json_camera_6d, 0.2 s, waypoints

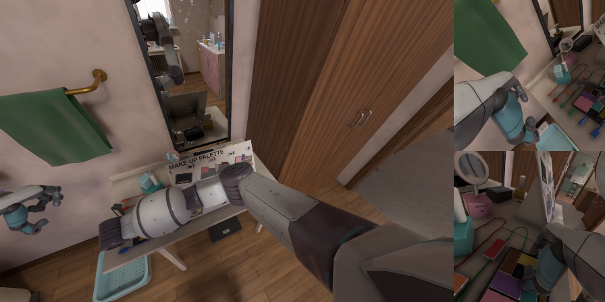R -299 328 730, -11 51 85, 89 -33 31, 15, tips 24 33 134, 26 83 135, 9 54 92. L -574 207 496, 1 71 70, 13 69 -71, 25, tips 24 -27 134, 25 -89 136, 9 -55 92. Base. Camera 759, 0 -71 -70
{"right": {"position": [-0.299, 0.328, 0.730], "rotation": [-0.439, -0.794, 0.421, 0.892, -0.328, 0.310], "gripper": 0.015, "thumb": [0.024, 0.033, 0.134], "index": [0.026, 0.083, 0.135], "middle": [0.009, 0.054, 0.092]}, "left": {"position": [-0.574, 0.207, 0.496], "rotation": [0.991, -0.097, 0.090, 0.132, 0.694, -0.708], "gripper": 0.025, "thumb": [0.024, -0.027, 0.134], "index": [0.025, -0.089, 0.136], "middle": [0.009, -0.055, 0.092]}, "base": [0.000, 0.000, 0.000]}

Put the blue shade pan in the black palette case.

{"right": {"position": [-0.304, 0.323, 0.724], "rotation": [-0.450, -0.790, 0.417, 0.886, -0.337, 0.319], "gripper": 0.015, "thumb": [0.024, 0.033, 0.134], "index": [0.025, 0.083, 0.135], "middle": [0.009, 0.054, 0.092]}, "left": {"position": [-0.574, 0.207, 0.496], "rotation": [0.991, -0.097, 0.090, 0.132, 0.694, -0.708], "gripper": 0.025, "thumb": [0.024, -0.027, 0.134], "index": [0.024, -0.089, 0.136], "middle": [0.009, -0.055, 0.092]}, "base": [0.000, 0.000, 0.000]}
